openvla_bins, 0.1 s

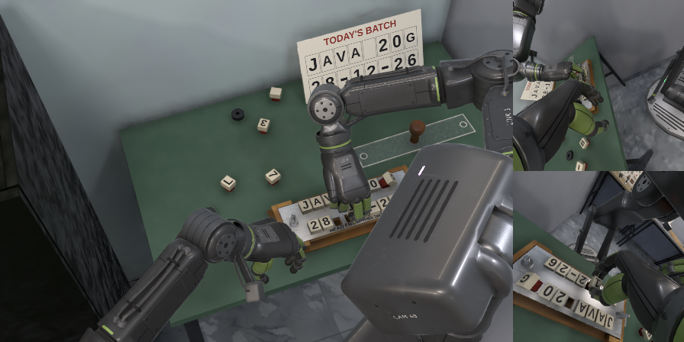R 185 70 1247, 6 58 81, 33 76 -57, 21, tips 15 28 124, 24 64 125, 7 64 125, -10 43 56, -22 41 51. L 38 174 1109, 4 58 81, -87 42 -25, 38, tips 15 -21 125, 24 -73 126, 6 -73 126, -10 -40 66, -21 -40 59. Base. Camera 1130, -5 -58 -81

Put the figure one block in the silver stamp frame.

129 129 130 128 127 127 16 128 128 128 128 128 128 128 128 128 128 128 128 128 128 128 128 128 128 128 128 128 101 128 128 128 128 128 128 128 128 128 128 128 128 128 128 128 128 128 128
